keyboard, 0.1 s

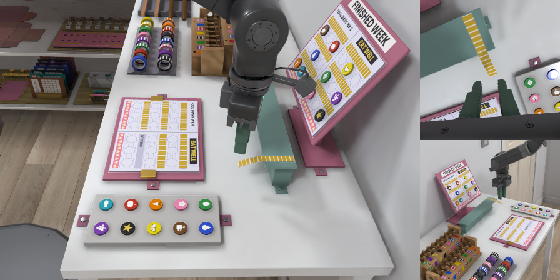R 80 456 520, 0 100 0, -25 0 -97, 23. Camera 564, 3 66 75, 100 -5 0

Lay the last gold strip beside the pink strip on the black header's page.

> d8 f1 s1 q4
